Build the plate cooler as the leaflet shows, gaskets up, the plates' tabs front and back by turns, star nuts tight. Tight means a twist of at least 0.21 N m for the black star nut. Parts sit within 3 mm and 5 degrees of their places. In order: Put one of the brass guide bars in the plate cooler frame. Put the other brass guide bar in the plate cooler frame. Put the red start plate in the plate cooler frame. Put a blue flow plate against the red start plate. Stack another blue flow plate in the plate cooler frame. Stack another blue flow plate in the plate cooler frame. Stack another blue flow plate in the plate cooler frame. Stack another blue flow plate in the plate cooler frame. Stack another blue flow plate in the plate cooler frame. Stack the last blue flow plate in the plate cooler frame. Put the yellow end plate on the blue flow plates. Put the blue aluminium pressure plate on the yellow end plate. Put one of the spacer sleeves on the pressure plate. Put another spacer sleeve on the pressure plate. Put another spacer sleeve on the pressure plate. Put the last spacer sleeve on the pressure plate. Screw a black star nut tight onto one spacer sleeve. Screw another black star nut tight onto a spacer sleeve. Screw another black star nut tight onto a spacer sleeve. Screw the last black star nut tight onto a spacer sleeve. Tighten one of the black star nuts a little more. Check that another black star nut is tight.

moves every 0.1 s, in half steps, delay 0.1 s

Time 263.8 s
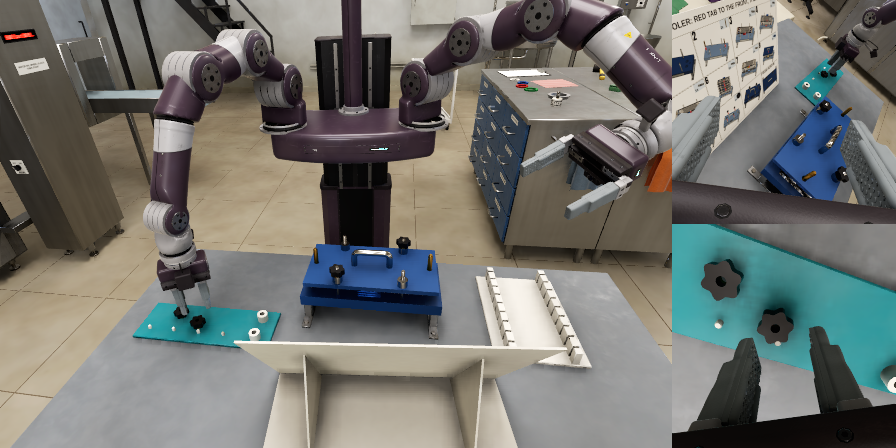C531 R415648406501600501593498536039e429532441 L578569385411541479466472590093e595511446

hold
hold
hold
R497508500499508501500
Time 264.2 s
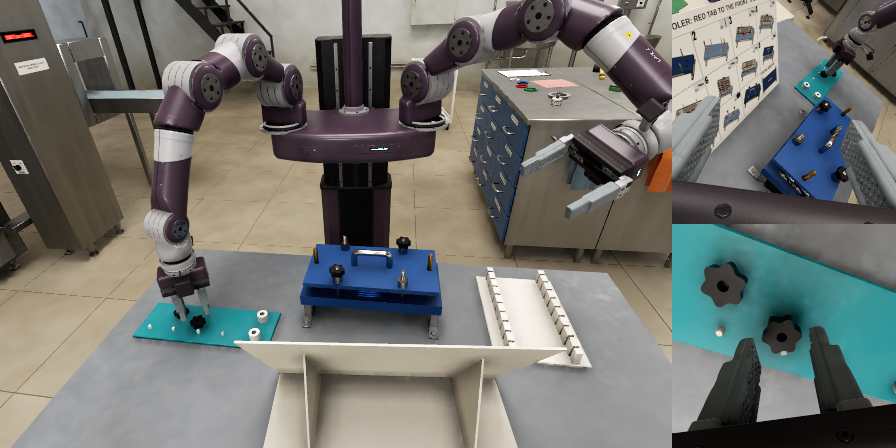C531 R414651406501600501593499537039e429534440 L578569385411541479466472590093e595511446

R497520500499516501500
R496532501499514501500
R497536503
R499526501
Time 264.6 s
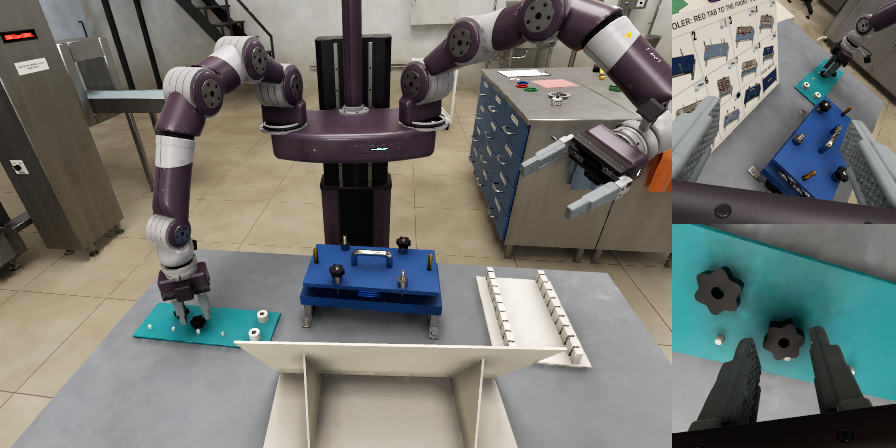C531 R413655406500600500596500529039e428538440 L578569385411541479466472590093e595511446

R500514503
hold
hold
hold
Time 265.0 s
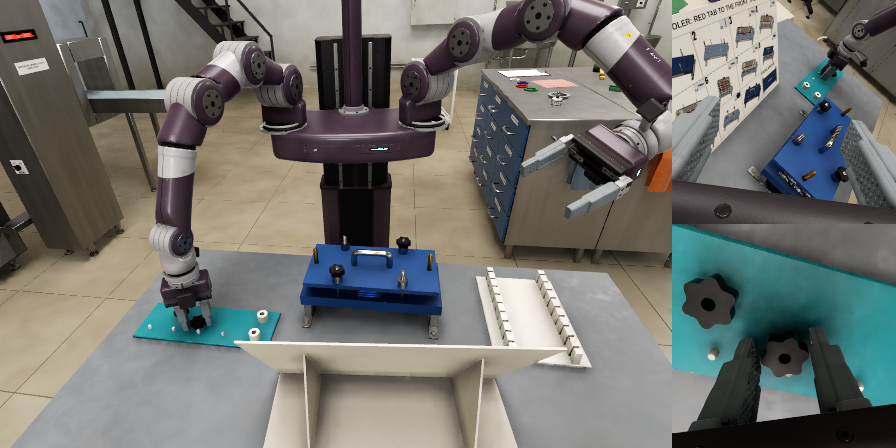C531 R413659406500600500596500529039e428541439 L578569385411541479466472590093e595511446

R500498500500500500461
hold
hold
hold
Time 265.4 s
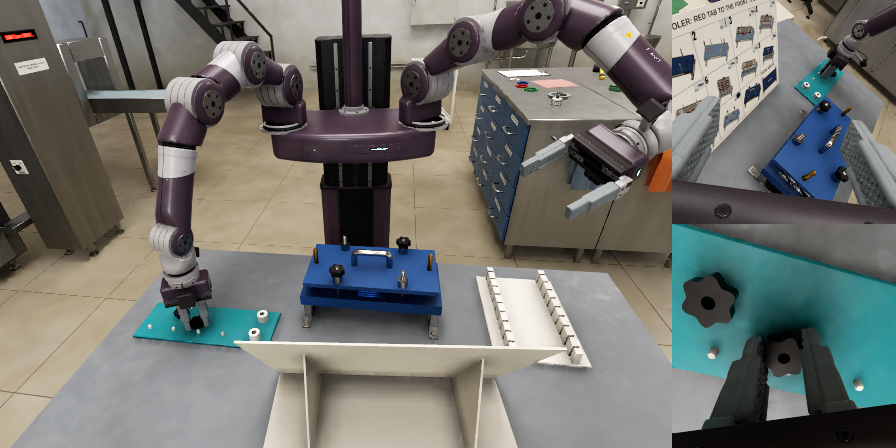C531 R413659406500600500596500529028e428541439 L578569385411541479466472590093e595511446

R500494503
R500480503
R500464503
R500456503
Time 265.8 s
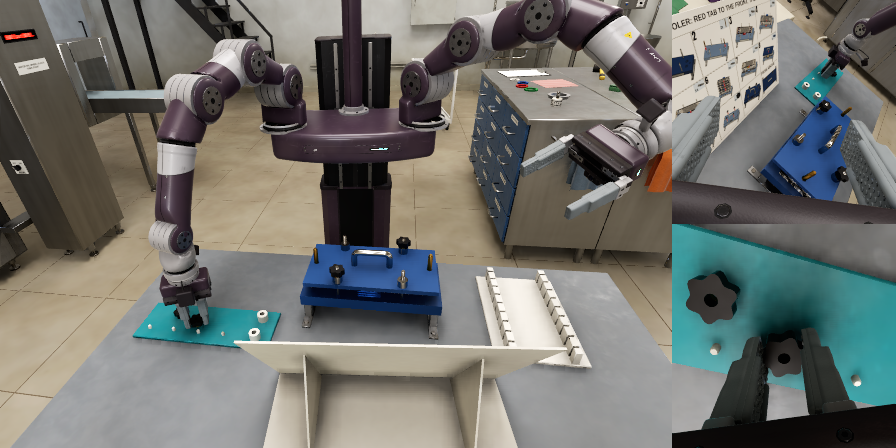C531 R413658406499600500596501529028e428540439 L578569385411541479466472590093e595511446

R500460503
R500476503
hold
hold
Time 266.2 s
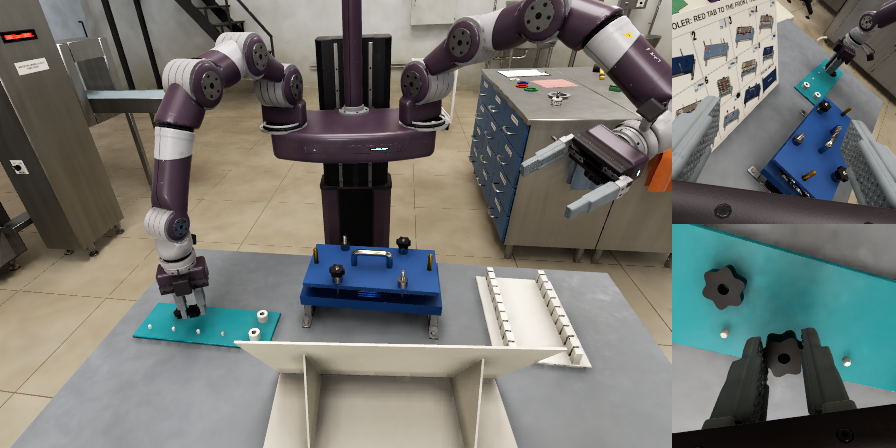C531 R414650406499600500596501529028e429533441 L578569385411541479466472590093e595511446

hold
R507470502
R520438503500498500500
R547412502500480500500
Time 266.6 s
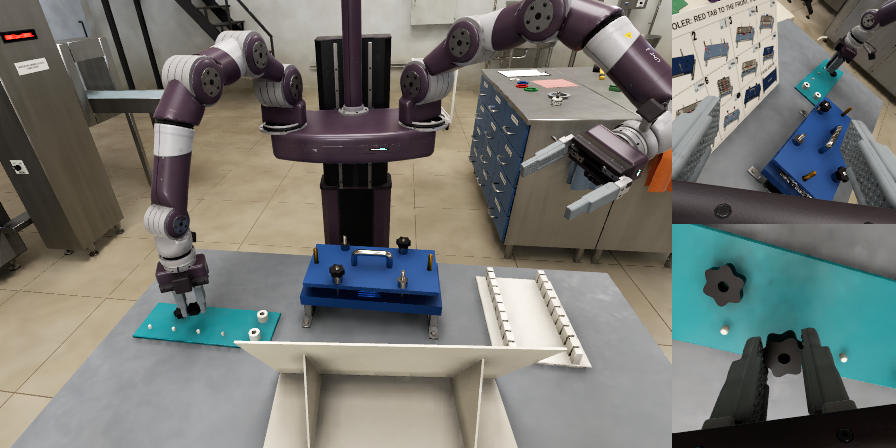C531 R414649406499600500596501529028e429532441 L578569385411541479466472590093e595511446

R572402502500458500500
R589400503501432499500
R598404503503412500500
R606412503503396500500
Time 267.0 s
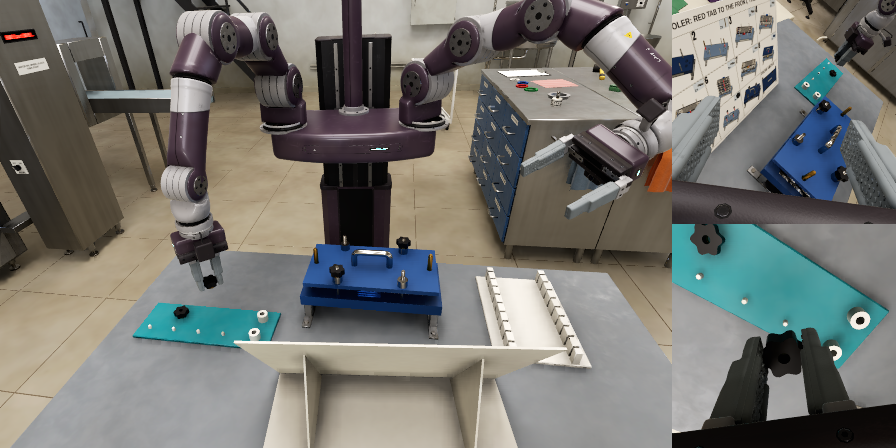C531 R429627406499600499580501561028e439514445 L578569385411541479466472590093e595511446

R612424503503388500500
R615440503501382499500
R616454501501380499500
R619468501501380499500
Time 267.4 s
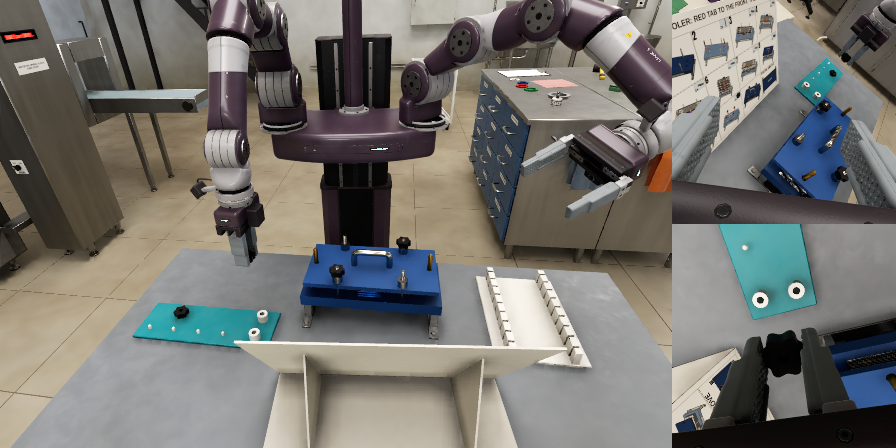C531 R449614406499600499522501597028e453501450 L578569385411541479466472590093e595511446

R619478501501382499500
R620488503500382500500
R622494501500380500500
R627500502500380500500
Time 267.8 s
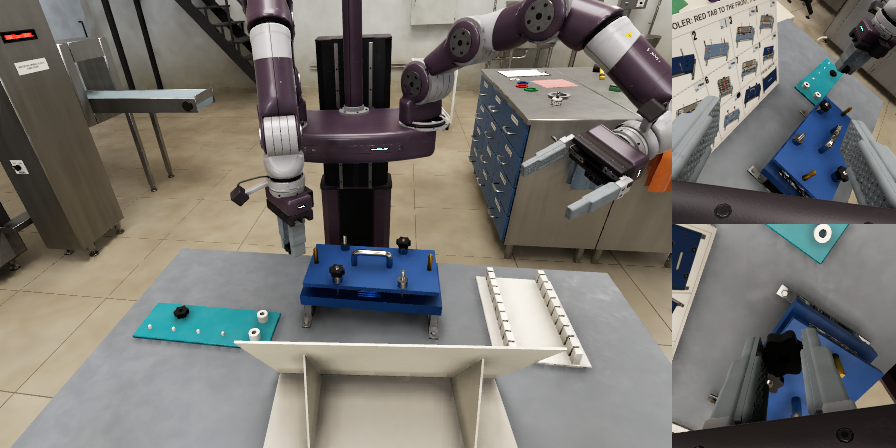C531 R476609406499600499434500575028e467499452 L578569385411541479466472590093e595511446

R633502502501384499500
R637500500501390499500
R639500502500400497500
R636502502500420497500
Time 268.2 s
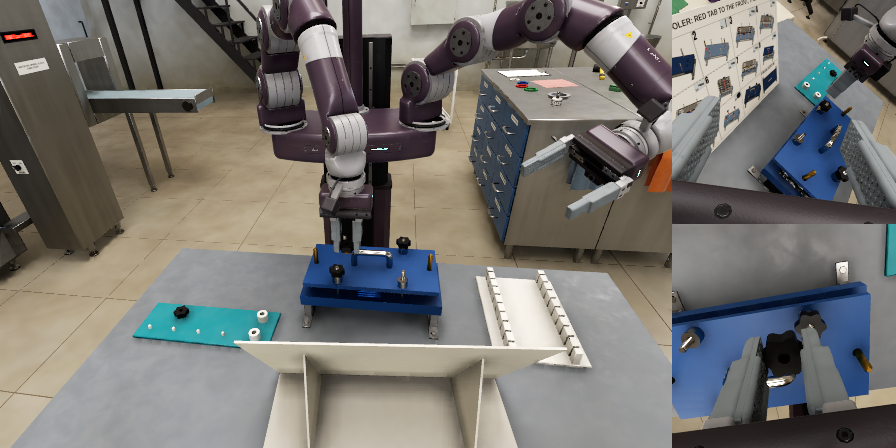C531 R503610406498600500400498504028e482502452 L578569385411541479466472590093e595511446

R626506503500440497500
R595516503499466499500
R561526502
R528522503
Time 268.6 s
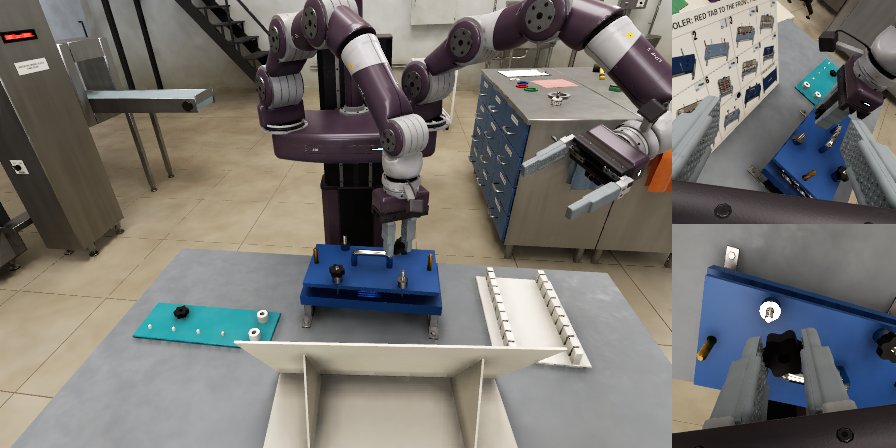C531 R526612406498600500405498469028e495510452 L578569385411541479466472590093e595511446

R510508502500498497500
hold
hold
hold
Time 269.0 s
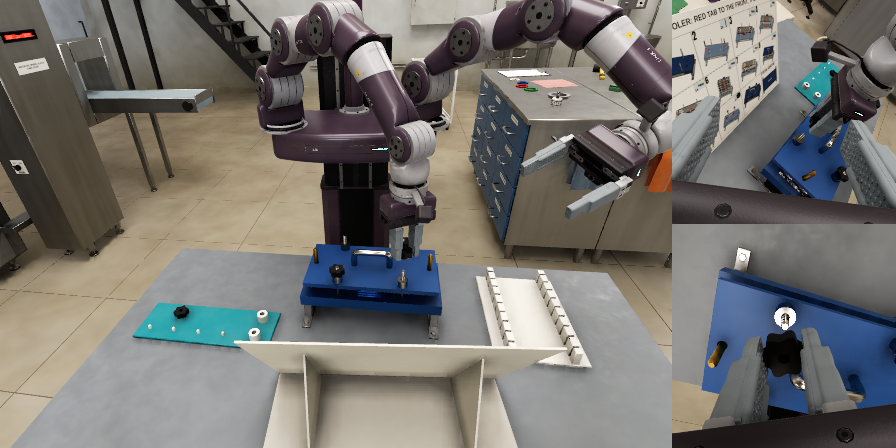C531 R529615406500600500405500468028e498513451 L578569385411541479466472590093e595511446

hold
R497514503
R496530501
R496536501
R497532500
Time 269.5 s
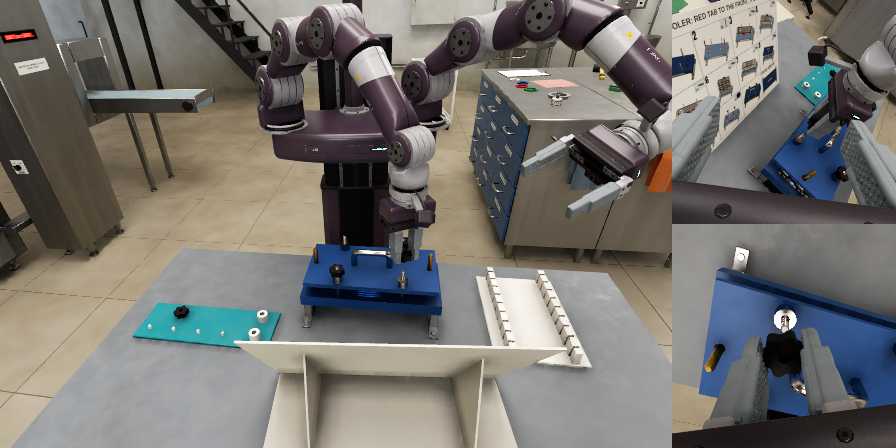C531 R528618406499600500405499468028e498515450 L578569385411541479466472590093e595511446

R499524501
R497520503
R499520501
R497522503
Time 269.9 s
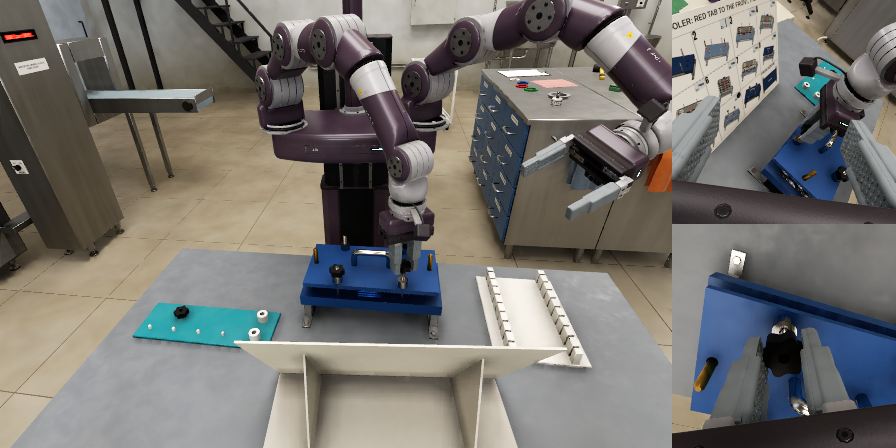C531 R528623406500600500405500468028e499519449 L578569385411541479466472590093e595511446

R497518503
R499512501
R499508501
R500506503
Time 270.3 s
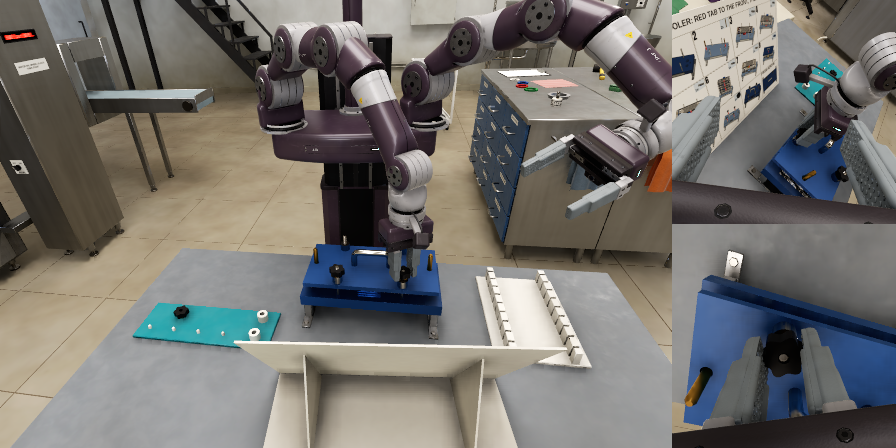C531 R528627406500600500405500468028e499522448 L578569385411541479466472590093e595511446

hold
hold
hold
R499502501499550499500
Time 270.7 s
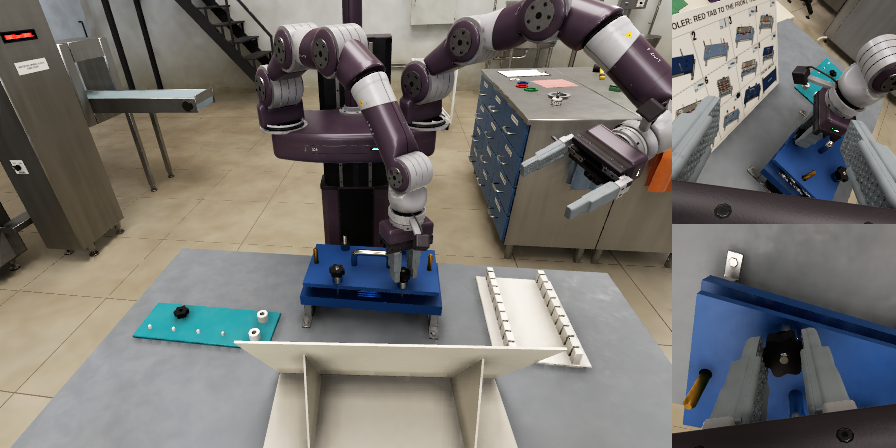C531 R528628406499600500405500468028e500523448 L578569385411541479466472590093e595511446

R499502501499600499500
R499502501499622499500
R499502501499624499500
R499502501499624499500
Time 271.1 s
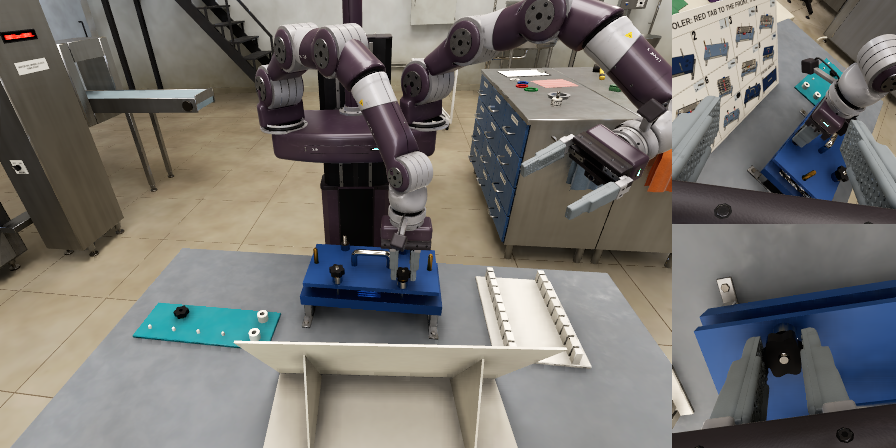C531 R528628406499600500403499523028e500523448 L578569385411541479466472590093e595511446

R499502501497624497500
R499502501497624497500
R499502501497624497500
R499502501500624497500
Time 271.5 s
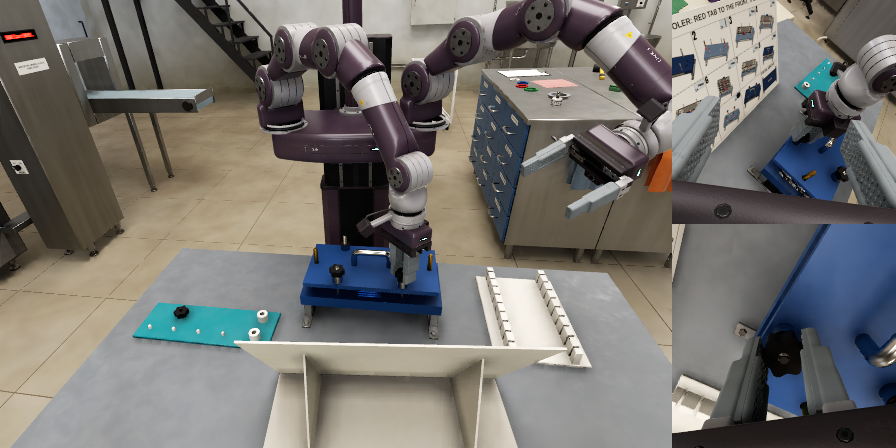C531 R528628406499600500456500590028e500523448 L578569385411541479466472590093e595511446

R499502501499626496500
R499502501499626496500
R499502501499624496500
R499502501500624497500
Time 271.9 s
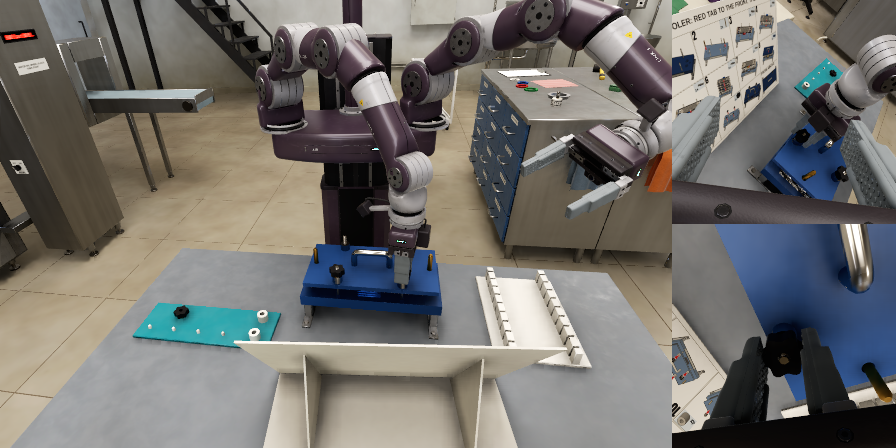C531 R528628406499600500542500591028e500523448 L578569385411541479466472590093e595511446

R499502501500624497500
R499502501500626497500
R499502501500626497500
R499502501499624496500
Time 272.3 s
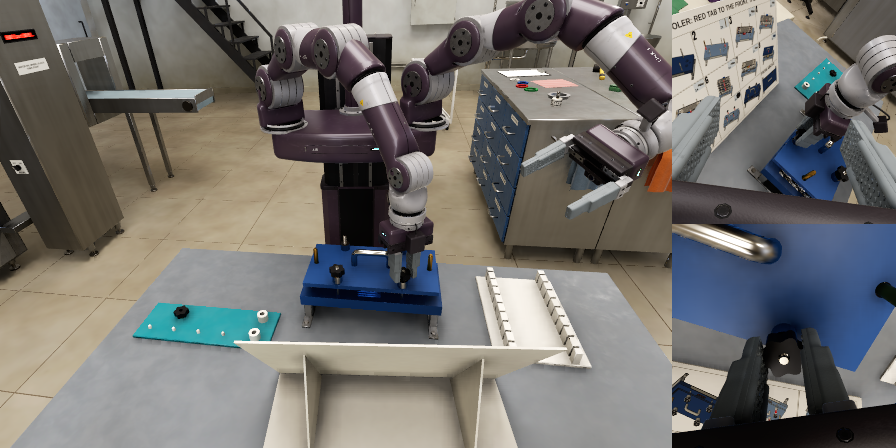C531 R528628406499600500593501536028e500523448 L578569385411541479466472590093e595511446

R499502501497624497500
R499502501499624496500
R499502501499624496500
R499500501499626496500
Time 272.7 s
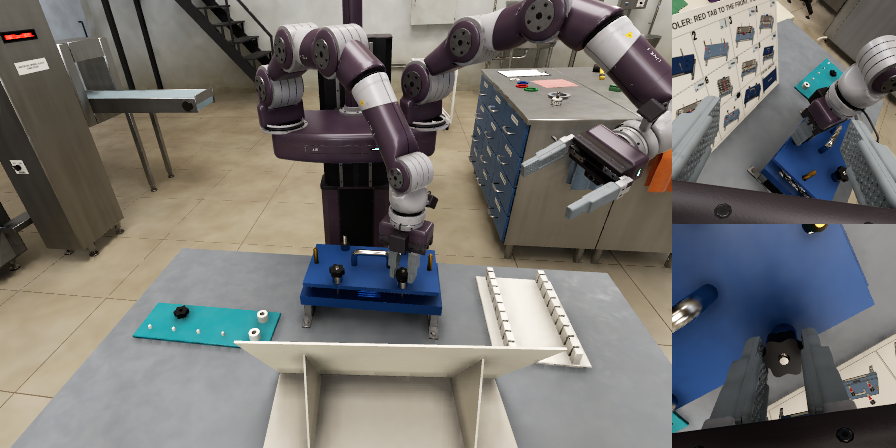C531 R528628406499600500581501441028e500523448 L578569385411541479466472590093e595511446

R499500501497626497500
R499500501497624497500
R499500501497624497500
R499500501497624497500
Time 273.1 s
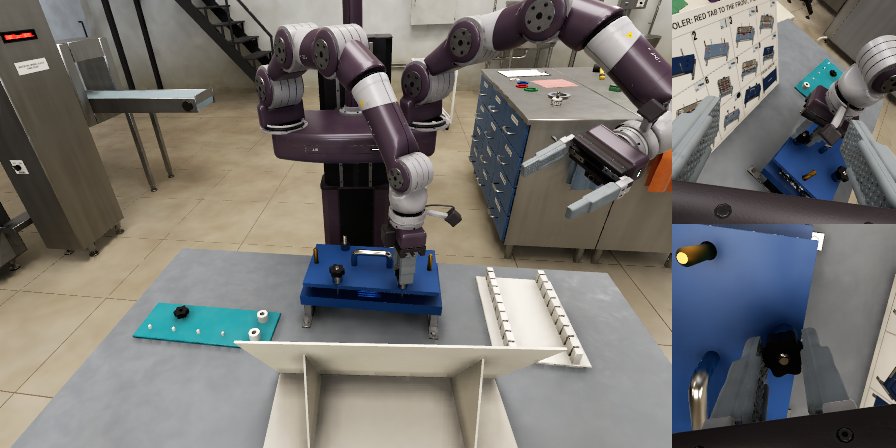C531 R528628406499600500516500401028e500523448 L578569385411541479466472590093e595511446

R499500501497616497500
R499500501499574499500
R499500501499530499500
hold
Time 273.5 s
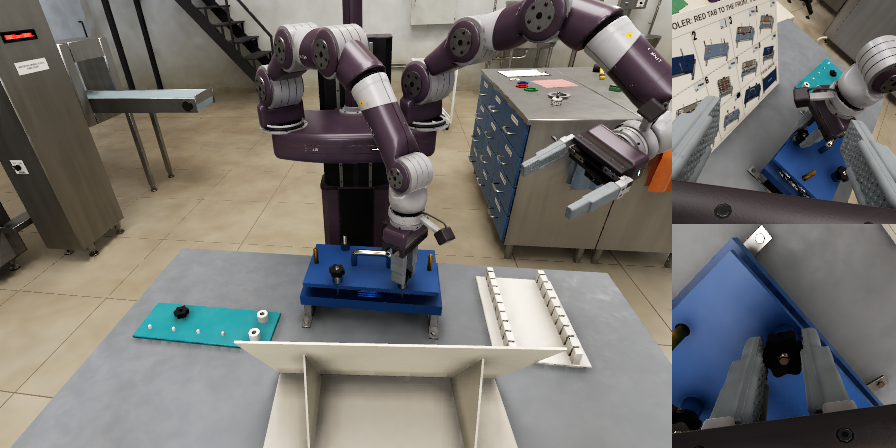C531 R528629406499600500435499424028e500523448 L578569385411541479466472590093e595511446

hold
R499500501499450499514
R499500501499402499511
R499500501499380501500
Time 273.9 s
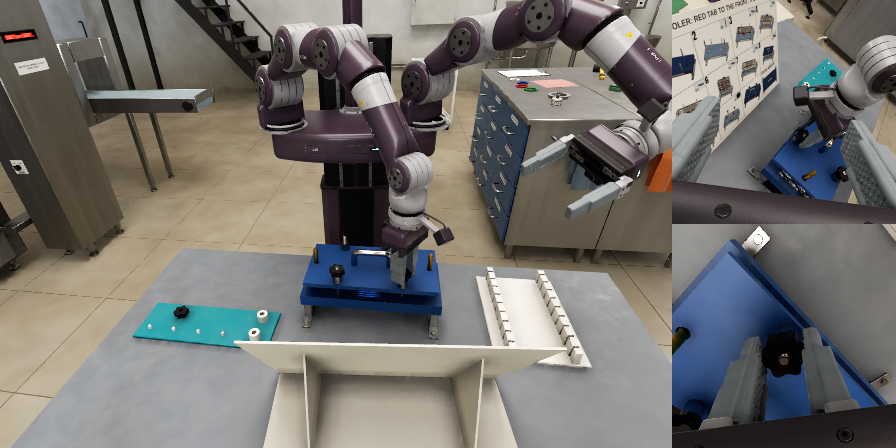C531 R528629406499600500442500418043e500523448 L578569385411541479466472590093e595511446

R497498503499378501500
R499498504500378500500
R497498503500378500500
R499498501500378503500
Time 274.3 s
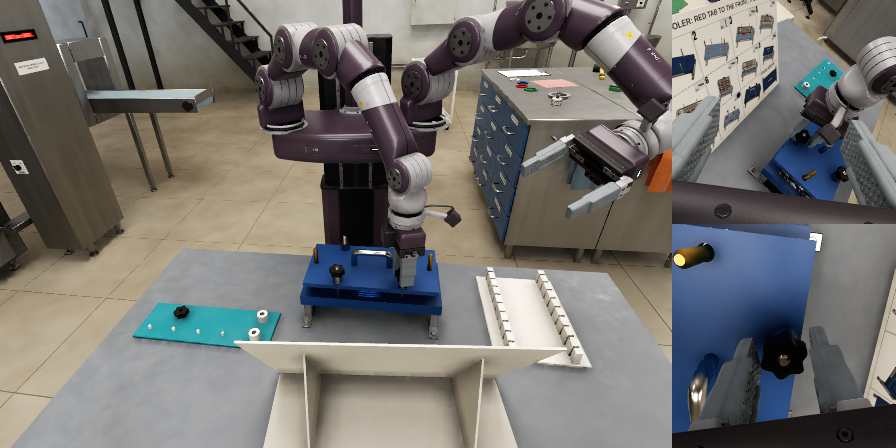C531 R528629406500600499525499403039e500523448 L578569385411541479466472590093e595511446

R499498501500378503500
R499498501499380501500
R497498503500380500500
R497498503501378501500
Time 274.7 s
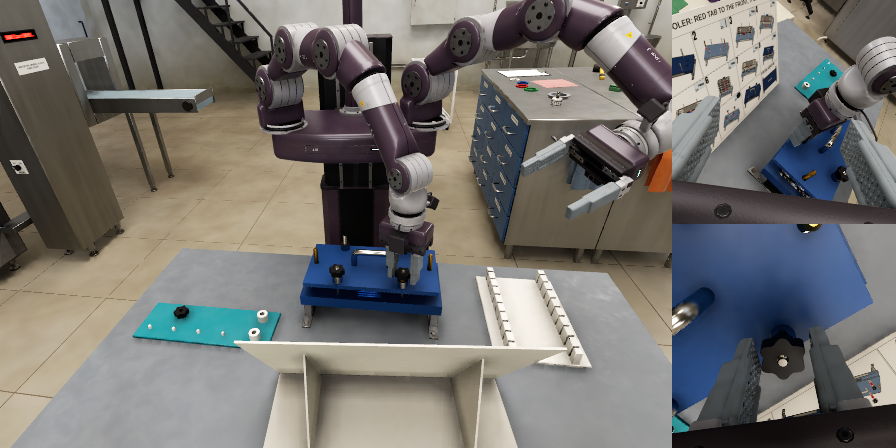C531 R528629406500600499590500457039e500523448 L578569385411541479466472590093e595511446

R497498503500378503500
R499498501499380501500
R500498503499380501500
R497498503500378503500
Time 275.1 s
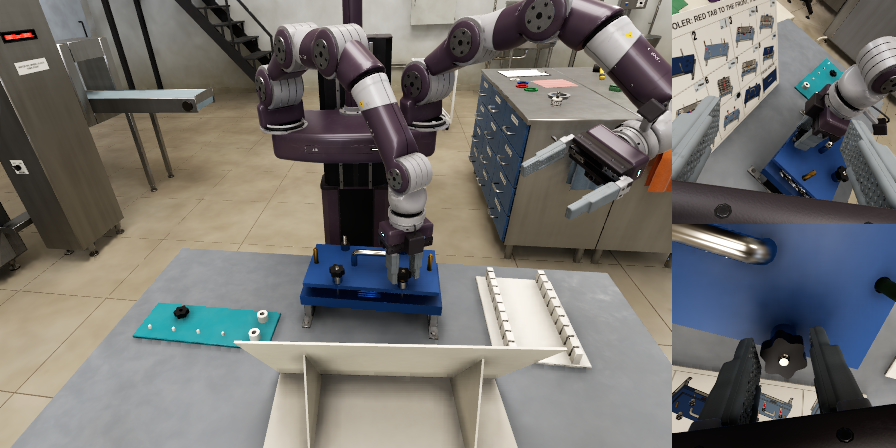C531 R528629406500600499591501542039e500523448 L578569385411541479466472590093e595511446

R497498503500378503500
R497498503500378500500
R499498501500380500500
R499498501499380501500
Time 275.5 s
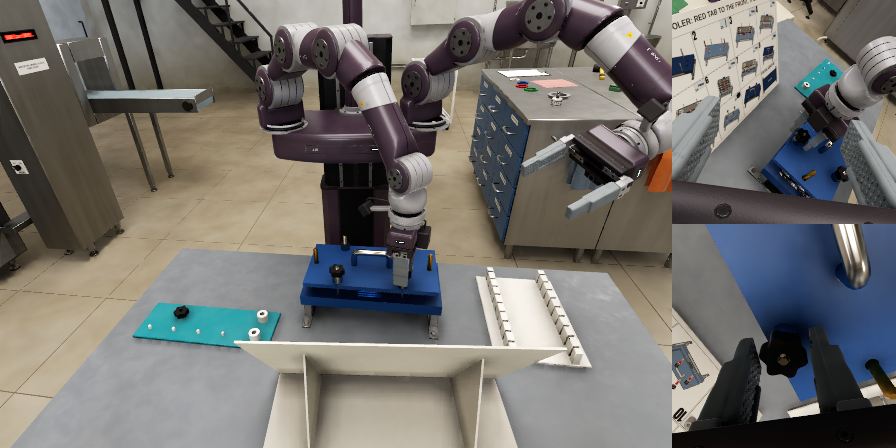C531 R528629406499600499537501593039e500523448 L578569385411541479466472590093e595511446

R499498501499378501500
R497498503500378503500
R497498503500380503500
R499498504499380501500
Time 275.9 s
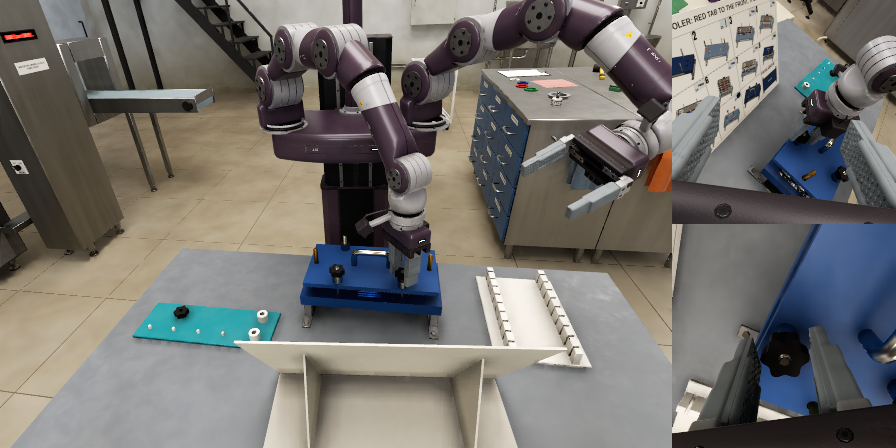C531 R528629406500600500443500582039e500523448 L578569385411541479466472590093e595511446

R499498501500394500461
R499498501500474500500
R497498503499564499500
R499498501499612499500
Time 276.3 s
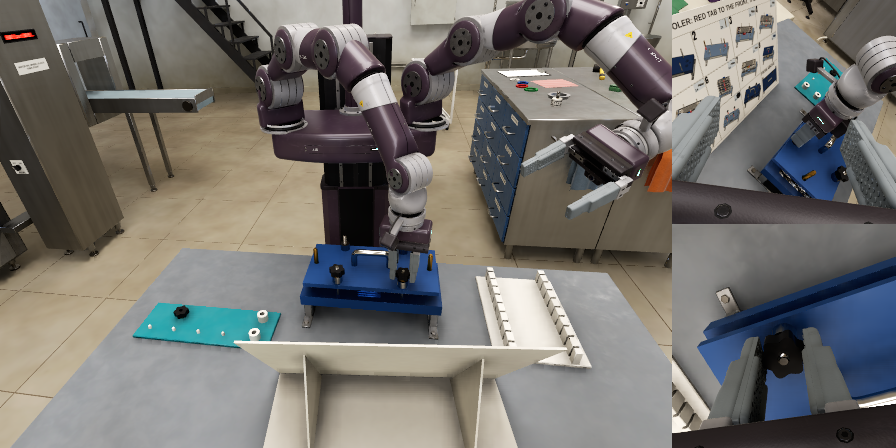C531 R528629406499600500406499535030e500523448 L578569385411541479466472590093e595511446

R499498501500622497500
R499498501500622497500
R499498501499622499500
R499498501499622499500
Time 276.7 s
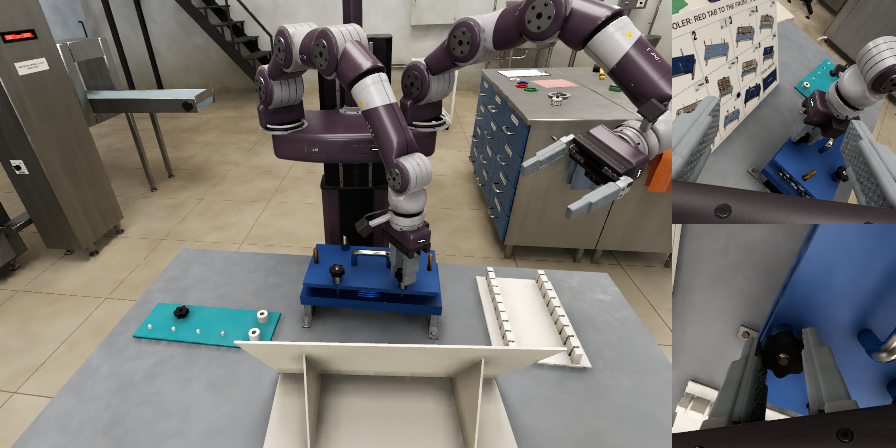C531 R528629406500600500452500588030e500523448 L578569385411541479466472590093e595511446

R499498501500620497500
R499498501500620497500
R497498503501622499500
R497498503501622499500
